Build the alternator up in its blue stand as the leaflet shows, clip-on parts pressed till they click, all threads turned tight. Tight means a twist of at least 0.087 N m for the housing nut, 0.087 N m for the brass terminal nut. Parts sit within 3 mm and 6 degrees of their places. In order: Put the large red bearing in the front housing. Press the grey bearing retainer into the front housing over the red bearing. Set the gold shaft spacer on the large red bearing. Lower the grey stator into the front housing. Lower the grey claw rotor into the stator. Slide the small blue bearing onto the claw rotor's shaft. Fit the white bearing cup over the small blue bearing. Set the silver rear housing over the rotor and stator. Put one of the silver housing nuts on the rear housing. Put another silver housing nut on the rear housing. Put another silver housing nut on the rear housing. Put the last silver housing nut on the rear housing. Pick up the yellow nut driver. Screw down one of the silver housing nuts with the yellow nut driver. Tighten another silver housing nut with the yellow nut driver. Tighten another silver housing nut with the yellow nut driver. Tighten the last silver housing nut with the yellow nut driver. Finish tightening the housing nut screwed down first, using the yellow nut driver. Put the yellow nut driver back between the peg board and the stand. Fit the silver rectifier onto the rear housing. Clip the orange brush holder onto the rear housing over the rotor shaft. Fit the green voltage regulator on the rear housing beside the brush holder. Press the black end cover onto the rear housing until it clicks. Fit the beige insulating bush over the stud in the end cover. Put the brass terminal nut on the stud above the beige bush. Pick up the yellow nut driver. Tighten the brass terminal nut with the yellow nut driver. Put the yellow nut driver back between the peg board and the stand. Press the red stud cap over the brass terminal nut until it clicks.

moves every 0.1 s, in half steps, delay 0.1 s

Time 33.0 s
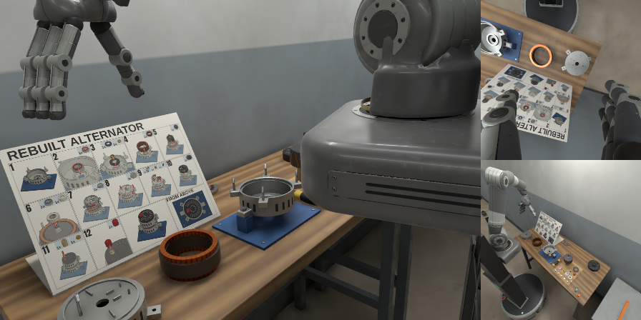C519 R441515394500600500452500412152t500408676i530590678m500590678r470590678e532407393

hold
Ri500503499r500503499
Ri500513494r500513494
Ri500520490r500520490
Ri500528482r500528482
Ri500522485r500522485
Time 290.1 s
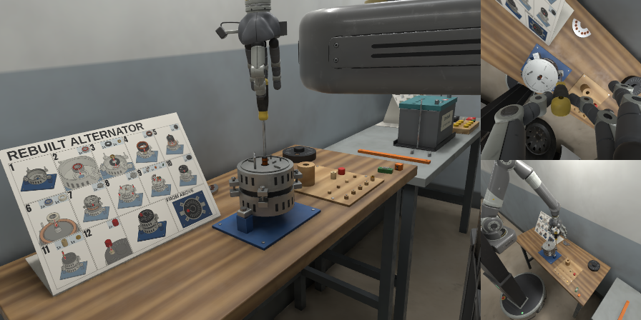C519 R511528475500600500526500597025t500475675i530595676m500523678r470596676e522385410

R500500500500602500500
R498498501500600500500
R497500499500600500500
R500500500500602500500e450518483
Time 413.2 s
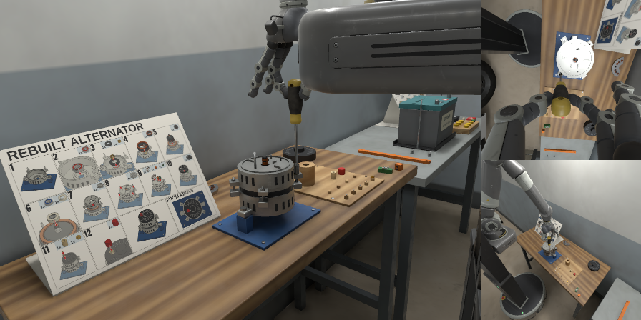C519 R530528460500600500431500572025t500475675i530600675m500523677r470600675e537377404

R500498500500600500500
R500500500499600498500
R500500500499602498500
R500498500500602500500
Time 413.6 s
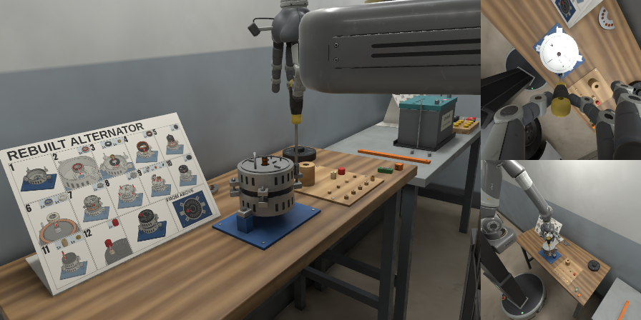C519 R530528459500600500503500600025t500475675i530599675m500523677r470599675e531378402

R499500498500600500500
R499500498500600500500
R500498500500602500500
R500500500500602500500
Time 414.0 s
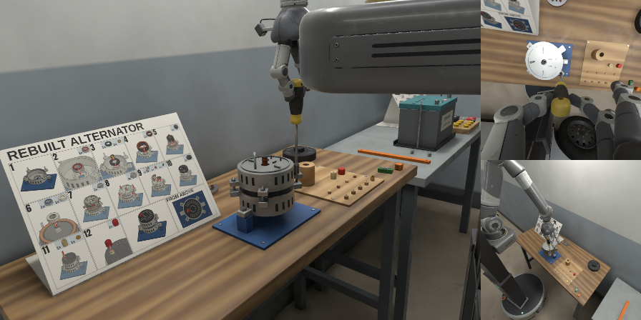C519 R530528459500600500573500568025t500475675i530599675m500523677r470599675e525379400

R500500500500600500500
R500500500499600498500e448518488
R498500501500602500500
R498500501500602500500
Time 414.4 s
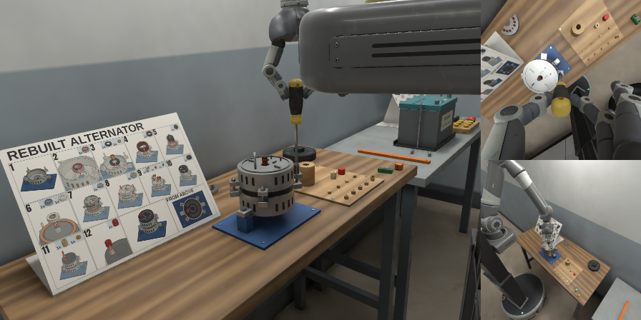C519 R530528459500600500600500495025t500475675i530599675m500523677r470599675e515383398

R502498499500600500500
R500498500500600500500
R500500500500600500500
R500500500499586498500
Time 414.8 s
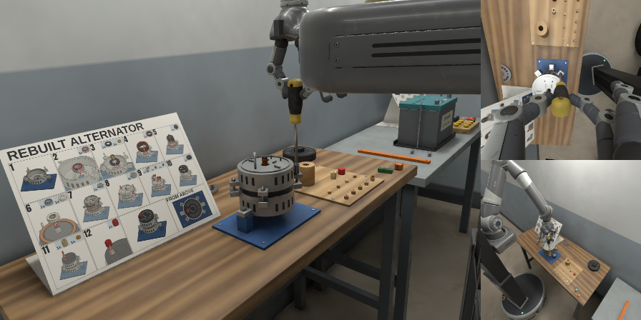C519 R530528459500600500566500425025t500475675i530599675m500523677r470599675e503389395

R500500500500568500500
R500500500500536500500
R502500499500510500500
hold
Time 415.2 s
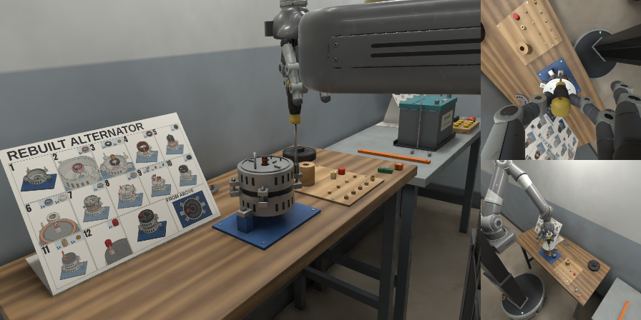C519 R530528459500600500520500402025t500475675i530599675m500523677r470599675e494395393

hold
R500500500500526500500
R500500500500548500500
R498500501500534500500
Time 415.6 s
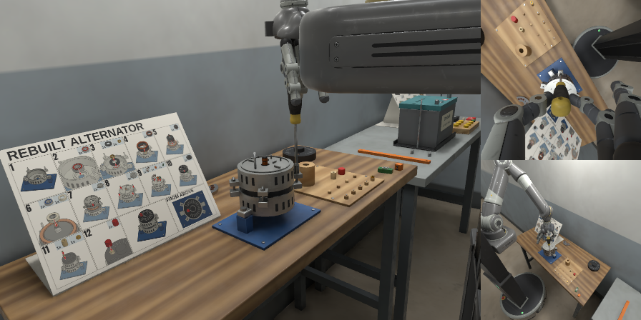C519 R530528459500600500511500401025t500475675i530599675m500523677r470599675e492396393

hold
hold
hold
hold
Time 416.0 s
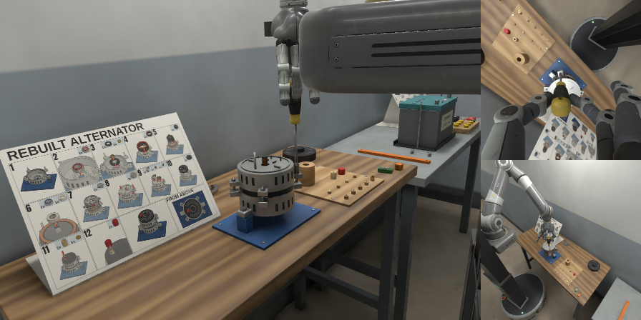C519 R530528459500600500496500400025t500475675i530599675m500523677r470599675e490399392

Rt500516494m500474490
R502498499502498499500t500499500m500499500
R502498499502496499500t500498500m500501500
R500500500500490500500t500498500m500502500
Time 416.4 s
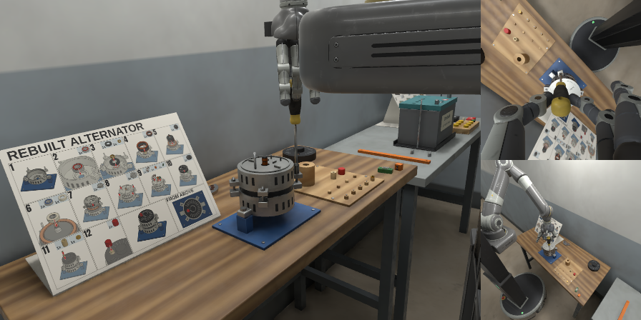C519 R530528459500600500497500400026t500474675i530599675m500523677r470599675e490399392

R500500500500466500500t500497500m500503500
R500500500500440500500t500495500i500507496m500505500r500507496
R500500500500418500500t500494500i500514491m500506500r500514491
R500498500500402500500t500496500i500515491r500515491
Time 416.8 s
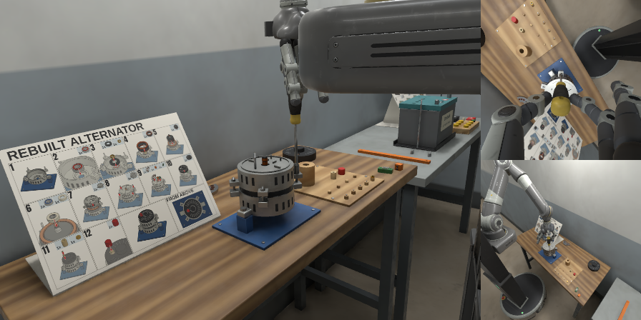C519 R530528459500600500523500403034t500470675i530600675m500527677r470600675e494395393

R500498500500396500500i500514490m500503501r500514490
R500500500500394500500i500513490r500513490
R500500500500394500500i500510492r500510492
R500500500500396500500i500507494r500507494
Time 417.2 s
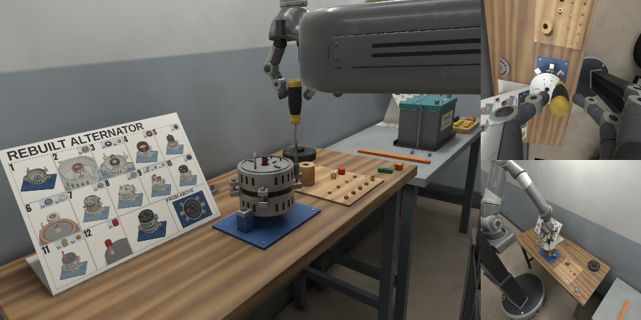C519 R530528459500600500586500449043t500466675i530617663m500532678r470618663e507386396

R500500500500396500500
R500498500500396500500
R500498500498396501500i500502498r500502498
R499500498498396501500i500503497r500503497
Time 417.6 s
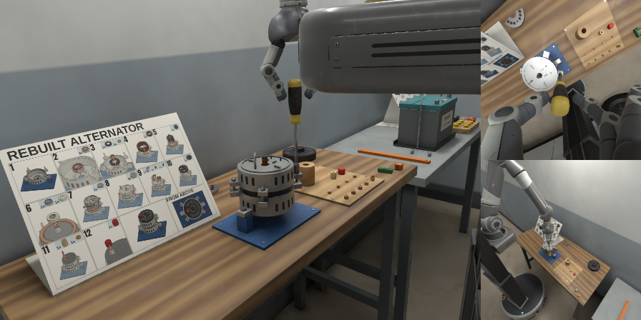C519 R530528459500600500596499528043t500466675i530622659m500532678r470622659e518381398

R500500500500396500500
R500500500500396500500
R502500499500396500500i500504496
R500498500498396501500
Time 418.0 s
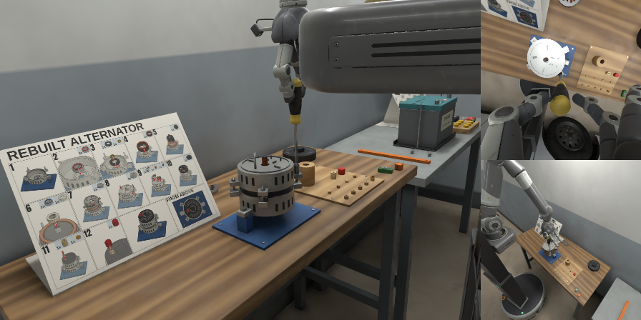C519 R530528459500600500544500590043t500466675i530622659m500532678r470622659e527379401

R500500500498396501500
R500500500500396500500r500504496
R500500500500396500500
R500500500500396500500
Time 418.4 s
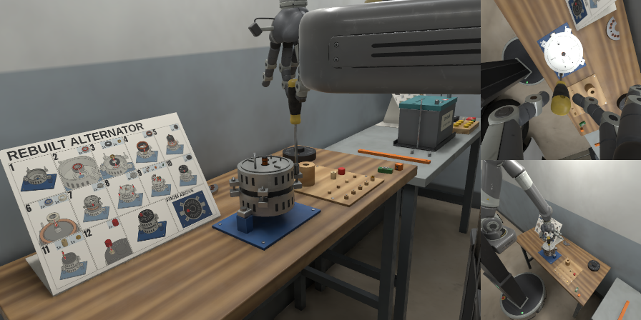C519 R530528459500600500464500593043t500466675i530622659m500532678r470622659e534378403

R502500499498396501500
R502500499498396501500
R500500500501396502500
R500500500500396500500
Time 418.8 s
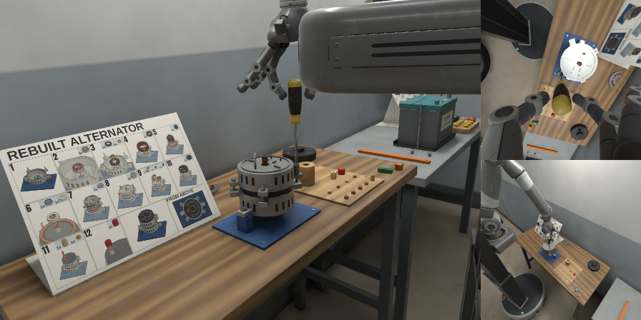C519 R530528459500600500407500537043t500466675i530622659m500532678r470622659e539377404

R500498500500396500500
R498500501500396500500
R500500500500396500500
R500500500500396500500
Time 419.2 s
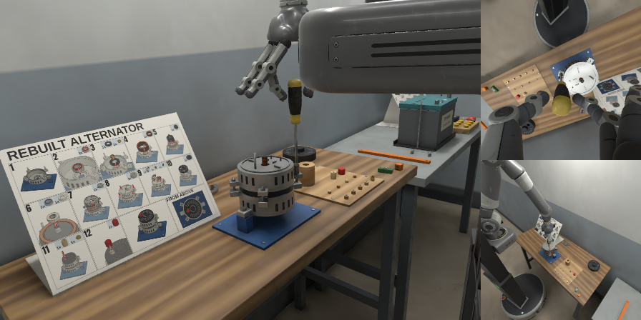C519 R530528459500600500410500457043t500466675i530622659m500532678r470622659e544377406

R500500500500396500500
R500500500500398500500
R500500500500412500500
R500500500498430501500
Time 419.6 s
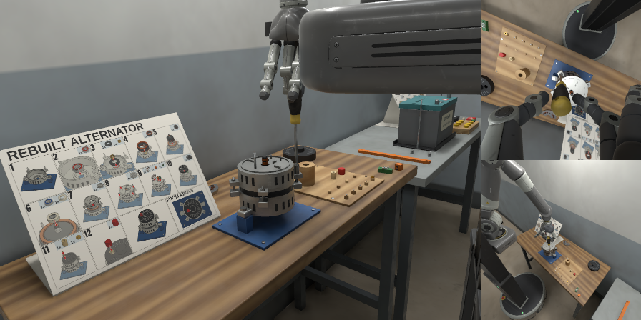C519 R530528459500600500469500405043t500466675i530622659m500532678r470622659e549377407

R500500500498462501500
R500500500500490500500
hold
hold
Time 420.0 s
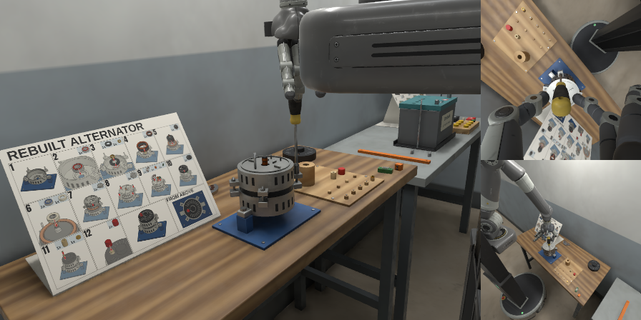C519 R530528459500600500503500400043t500466675i530622659m500532678r470622659e551377408

Rt500503501i500503498m500496500r500502498
R500500500500502500500t500511501m500488500
R500500500500504500500t500511500m500488500
R500500500500510500500t500504499i500500499m500493498
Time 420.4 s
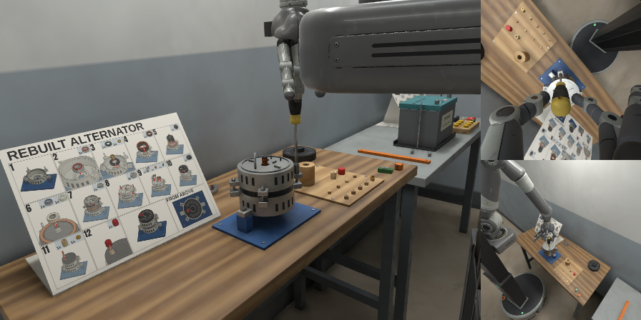C519 R530528459500600500501500400032t500471676i530624658m500526678r470621660e551377408

R500500500500532500500t500514495i500495504m500478491r500500499
R498500501500558500500t500525489i500493506m500461480r500497502
R500498500500582500500t500532485i500492506m500454475r500494505
R500498500500596500500t500532485i500492506m500454474r500494504
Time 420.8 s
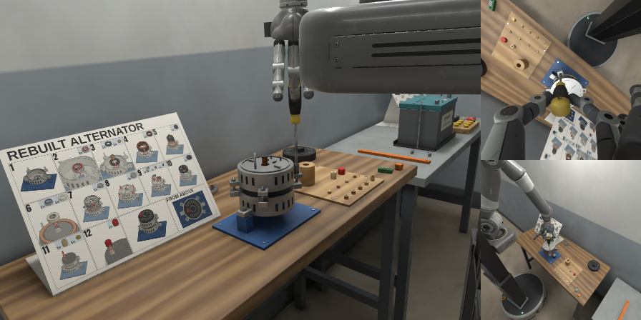C519 R530528459500600500476500403026t500474676i530620660m500523677r470617663e550377407

R500498500500600500500t500533485i500492506m500453474r500496503
R500498500502602499500i500492505r500496503
R500498500502602499500t500532485i500492505r500494504
R500498500500602500500i500492505r500497502
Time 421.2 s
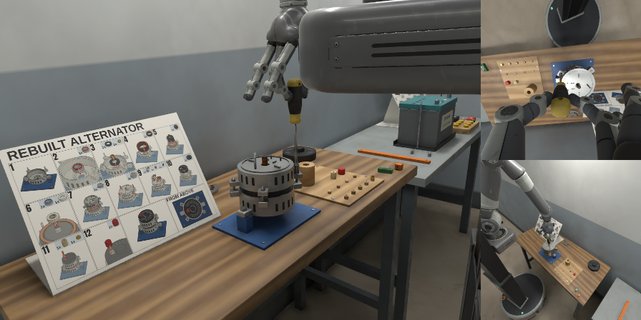C519 R530528459500600500415500447025t500475675i530611667m500523677r470611668e545377406

R500498500500602500500i500492505
R500498500499600498500i500492504r500499501
R502498499499600498500i500491504
R500498500500602500500
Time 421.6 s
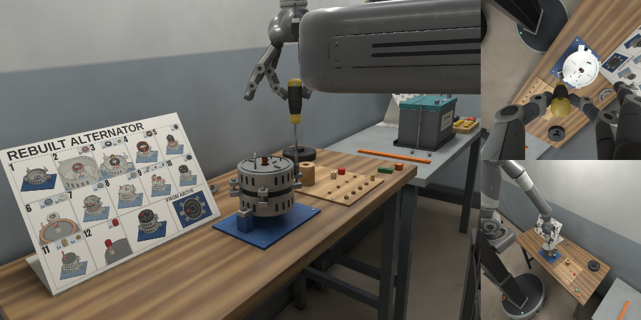C519 R530528459500600500403500524025t500475675i530601673m500523677r470608670e541377405

R499500498500602500500i500496502r500501499
R501500497500602500500
R501498497499600498500
R500498500499600498500r500497501
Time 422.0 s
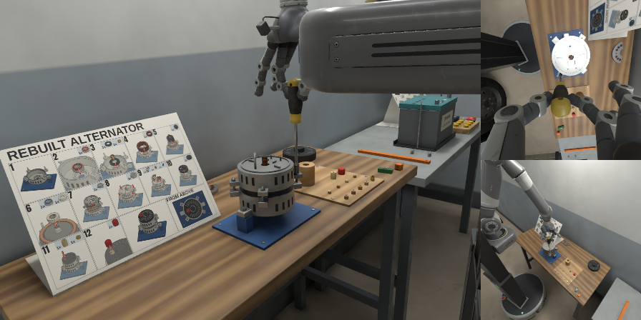C519 R530528459499600500450499587025t500475675i530595676m500523677r470607671e536377403

R500500500500602500500r500495503
R500500500500602500500
R499500498500602500500r500494503
R497500499500600500500r500497502
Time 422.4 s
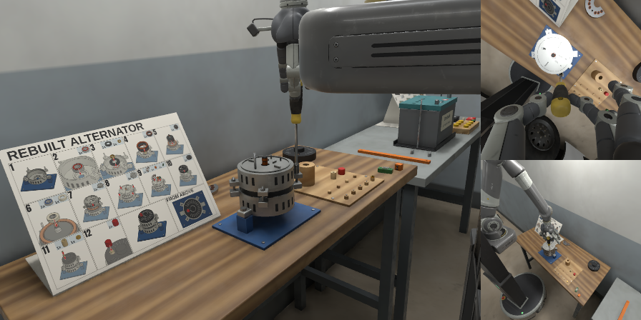C519 R530528459500600500527500596025t500475675i530595676m500523677r470604673e531378402

R500500500500600500500
R500500500500602500500r500498501
R500498500500602500500r500500499
R500498500500600500500
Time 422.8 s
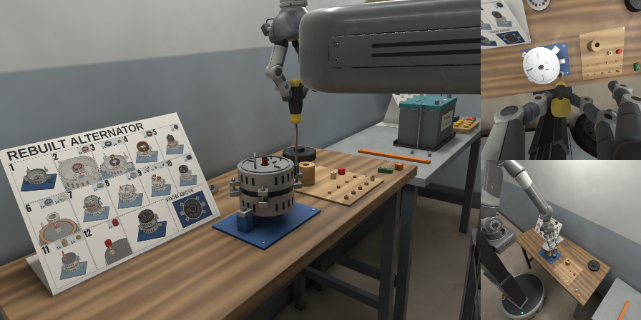C519 R530528459500600500588500548025t500475675i530595676m500523677r470600675e523380400

R500500500500600500500r500499500
R500500500500602500500r500495502
R500500500500602500500
R500500500500600500500
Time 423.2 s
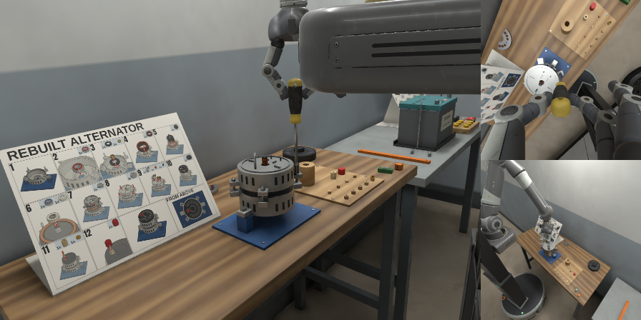C519 R530528459500600500596500471025t500475675i530595676m500523677r470598675e514383397

R500500500500600500500
R500500500500598500500
R498500501500586500500
R498500501500568500500
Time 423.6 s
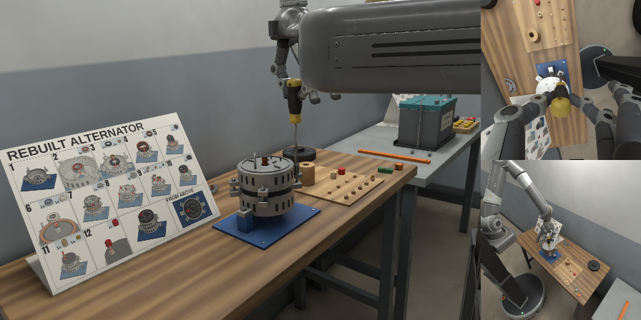C519 R530528459500600500539500408025t500475675i530595676m500523677r470595676e499391394

R500500500500538500500
hold
hold
R502498499502520499500
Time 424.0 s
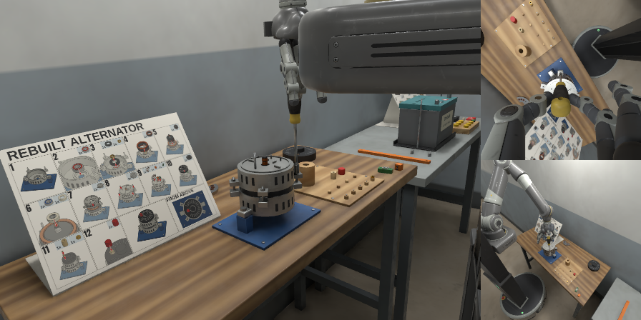C519 R530528459500600499515499401025t500475675i530595676m500523677r470595676e496394393

R500498500502540499500
R497500499500528500500
R500500500
hold
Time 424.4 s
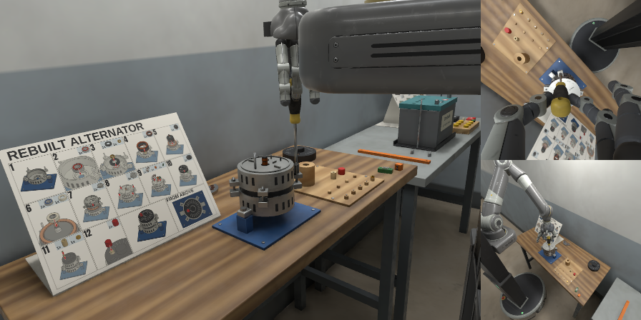C519 R529528459500600500497500400025t500475675i530595676m500523677r470595676e492396392

hold
Rt500525490m500463482
R500500500500498500500t500509498m500486496
R500500500500496500500t500499500m500501500
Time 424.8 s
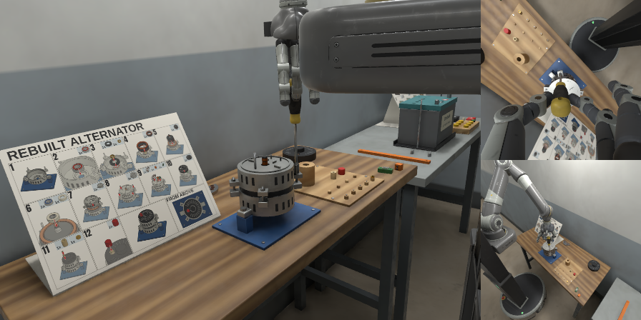C519 R530528459500600500497500400025t500475675i530595676m500523677r470595676e492396393

R500498500500490500500t500498500m500502500
R500498500500466500500t500497499m500503499
R500500500501440502500t500496499m500503499
R502500499501418502500t500493500i500514493m500506500r500514493
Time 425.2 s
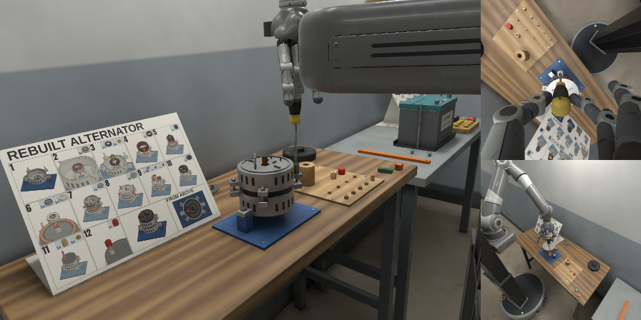C519 R530528459500600499510499401031t500472676i530595676m500526678r470595676e494395393

R502498499500402500500t500495501i500517491r500520489
R500498500502394499500i500517490r500522486
R498500501500394500500i500516489r500515489
R500500500500396500500i500514490r500511491
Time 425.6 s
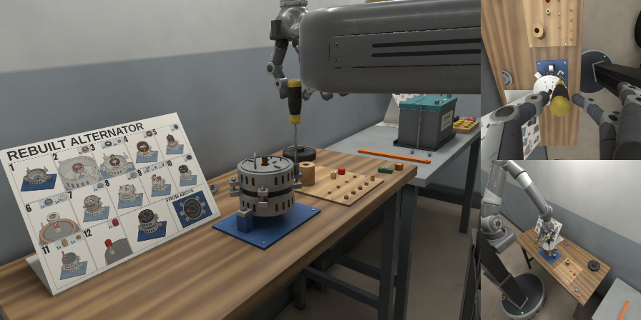C519 R530528459500600500574500433042t500466676i530610668m500531678r470613667e507386396

R501500502500396500500i500511492r500507494
R500498500500394500500
R499498498500396500500
R499500498500396500500i500501499r500501499
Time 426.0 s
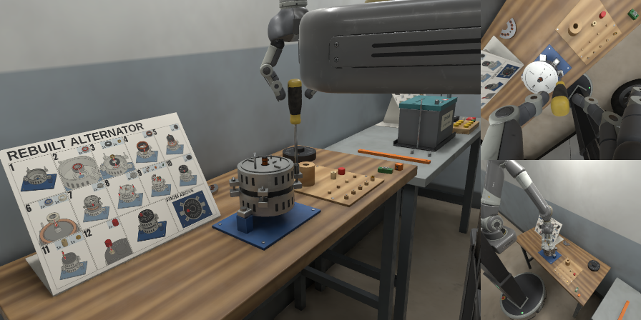C519 R530528459500600500600500509042t500466676i530624658m500532678r470623658e518381398

R500500500498394501500i500502498
R500500500498396501500
R500500500500396500500
R500500500500394500500i500503497
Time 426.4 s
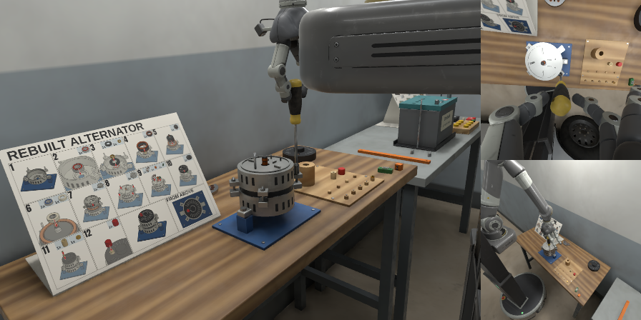C519 R530528459500600500561500579042t500466676i530623659m500532678r470624657e527379401

R502498499498396501500
R502500499498396501500
R500500500501394502500
R500500500501396502500
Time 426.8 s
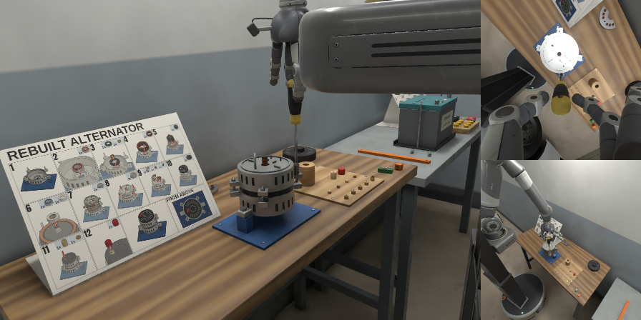C519 R530528459500600500482500598042t500466676i530622659m500532678r470624657e534378403

R500500500500396500500
R500500500500396500500
R500500500500394500500
R500498500500394500500
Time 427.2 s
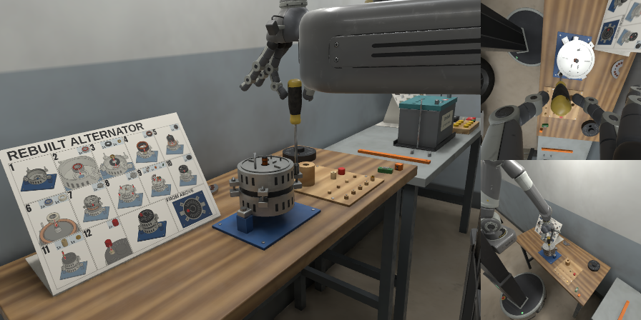C519 R530528459500600500416500554042t500466676i530622659m500532678r470624657e539377404

R500498500500396500500
R500500500500396500500
R501502502500394500500
R501500502500396500500
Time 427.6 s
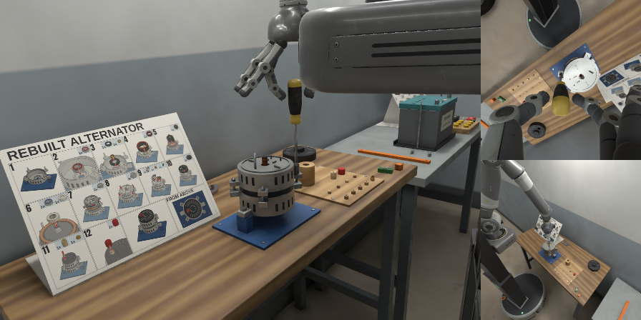C519 R530528459500600500404500474042t500466676i530622659m500532678r470624657e544377405

R500500500500396500500
R499500498500394500500
R500500500500398500500
R500500500500412500500
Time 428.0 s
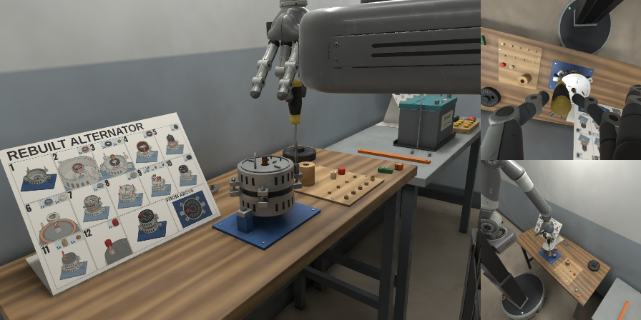C519 R530528459500600500454500411042t500466676i530622659m500532678r470624657e549377407

R500500500500430500500
R500500500500460500500
hold
hold
